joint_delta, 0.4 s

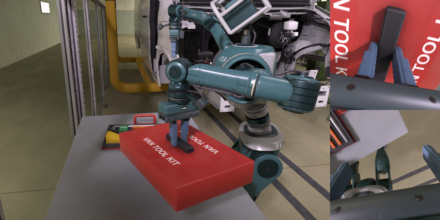R joints 151 50 -118 110 -49 98 -126, 350 -226 343, 0 0 -100, 0 -100 0, 110. L joints 74 110 -63 122 -79 98 -38, 258 473 176, -2 0 -100, 79 61 -1, 24. Torso joints 387. Base. Camera 193 1206 518, 14 -94 -32, -99 -14 0

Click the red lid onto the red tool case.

R500501500500500500500500 L477282565473462561853477
